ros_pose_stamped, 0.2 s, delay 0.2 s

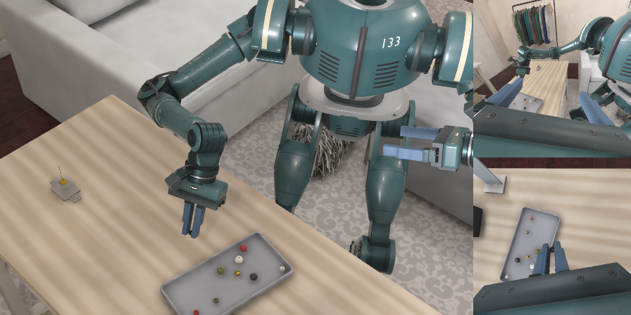R 532 -280 130, 43 -8 -90, -19 -98 -1, 10. L 377 102 335, -20 -95 -24, -90 28 -33, 110. Base. Camera 1274 7 1119, -69 -18 -70, -25 97 0
right_pose: {position: {x: 0.5323, y: -0.2798, z: 0.1299}, orientation: {x: 0.971, y: -0.092, z: 0.221, w: 0.018}}
right_gripper: {position: 0.0103}
left_pose: {position: {x: 0.3775, y: 0.1025, z: 0.3348}, orientation: {x: 0.380, y: -0.690, z: 0.465, w: 0.404}}
left_gripper: {position: 0.1100}
base: {forward: 0.0000, left: 0.0000, turn_left: 0.000}

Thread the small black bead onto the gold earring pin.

right_pose: {position: {x: 0.4951, y: -0.3759, z: 0.1402}, orientation: {x: 0.947, y: -0.232, z: 0.214, w: 0.051}}
right_gripper: {position: 0.0078}
left_pose: {position: {x: 0.3774, y: 0.1023, z: 0.3349}, orientation: {x: 0.380, y: -0.690, z: 0.465, w: 0.404}}
base: {forward: 0.0000, left: 0.0002, turn_left: 0.000}
